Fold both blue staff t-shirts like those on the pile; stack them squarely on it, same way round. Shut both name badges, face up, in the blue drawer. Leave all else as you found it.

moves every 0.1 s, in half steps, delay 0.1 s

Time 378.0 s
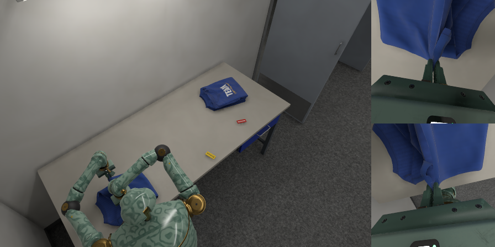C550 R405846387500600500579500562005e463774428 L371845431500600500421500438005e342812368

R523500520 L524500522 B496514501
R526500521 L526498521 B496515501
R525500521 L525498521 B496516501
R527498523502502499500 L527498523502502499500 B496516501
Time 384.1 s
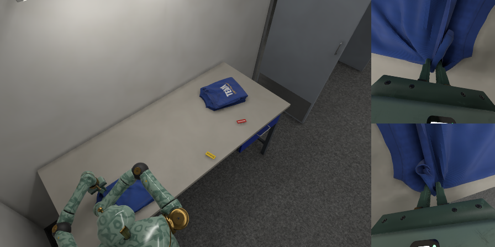C550 R389873374513599511578484560014e433788408 L357872419513599510422516440015e327835346

R489500488493500508500e504518509 L489500491495500506500
R489500491493500508519 L489500491493500508514
R489500491495500506500 L489500491493500508500
R489500491495500506514 L489500491496500508513
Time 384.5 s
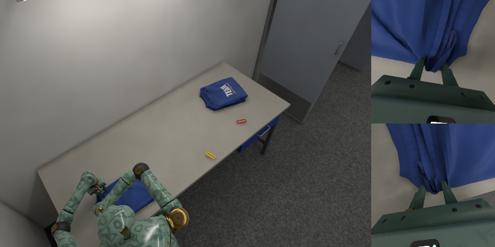C550 R386873372508600506579490561040e434791410 L355873417508600506421509439041e327833347

R489500488494500509500 L487500489496500508500
R490500490494500509500 L490498490495500506500
L495498494495500504500
R499500498 L498500497
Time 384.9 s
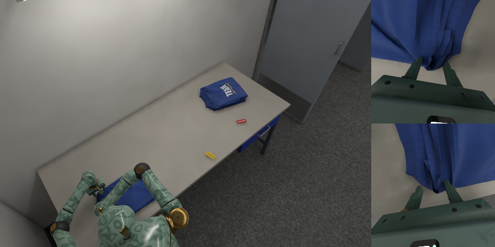C550 R384873370502600502579497561054e435793411 L353873415503600502421504439054e326832347

hold
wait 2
R499498498 L499498498
R492500493495500504500 L491500491496500505500
R485502486491500509500 L481500484493500510500
